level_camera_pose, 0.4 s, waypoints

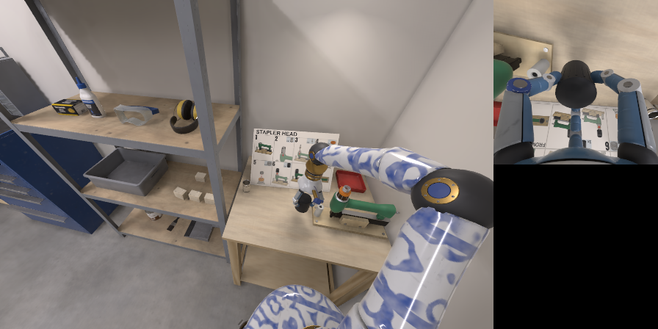R 241 611 452, 0 100 -1, -86 0 51, 51, tips 0 -33 145, 29 17 146, -30 17 146. Head 18 42. Camera 732, 0 67 74, 100 0 0
R560653363500600499414500551051t500500500i500500500m500500500 E500500

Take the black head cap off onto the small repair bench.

R560668363500600500419500559036t500526489i465483480m534481481
